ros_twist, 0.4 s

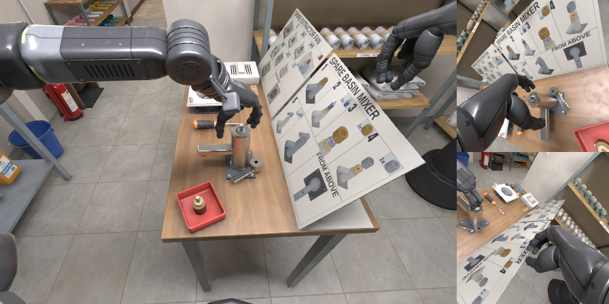R 521 -193 333, 0 0 -100, 87 49 0, 10, tips 15 34 124, 24 60 125, 6 59 125, -10 41 66, -22 39 59. L 471 91 203, 6 11 -99, -70 72 4, 73, tips 15 -3 124, 24 -91 125, 6 -91 126, -10 -41 66, -22 -39 59. Base. Head 13 46. Camera 85 18 547, 65 16 -74, 23 -97 -1

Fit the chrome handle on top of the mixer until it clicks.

right_twist: {linear: {x: 0.000, y: 0.000, z: 0.000}, angular: {x: 0.00, y: 0.00, z: 0.00}}
right_gripper: {position: 0.010}
right_thumb: {thumb_x: 0.000, thumb_y: 0.000, thumb_z: 0.000}
right_index: {index_x: 0.000, index_y: 0.000, index_z: 0.000}
right_middle: {middle_x: 0.000, middle_y: 0.000, middle_z: 0.000}
right_ring: {ring_x: 0.000, ring_y: 0.000, ring_z: 0.000}
right_little: {little_x: 0.000, little_y: 0.000, little_z: 0.000}
left_twist: {linear: {x: -0.061, y: 0.005, z: -0.092}, angular: {x: 0.21, y: -0.23, z: -1.73}}
left_gripper: {position: 0.073}
left_thumb: {thumb_x: 0.000, thumb_y: 0.000, thumb_z: 0.000}
left_index: {index_x: 0.000, index_y: 0.000, index_z: 0.000}
left_middle: {middle_x: 0.000, middle_y: 0.000, middle_z: 0.000}
left_ring: {ring_x: 0.000, ring_y: 0.000, ring_z: 0.000}
left_little: {little_x: 0.000, little_y: 0.000, little_z: 0.000}
cmd_vel: {linear: {x: 0.000, y: 0.000}, angular: {z: 0.000}}
head: {pan: 0.00, tilt: 0.00}
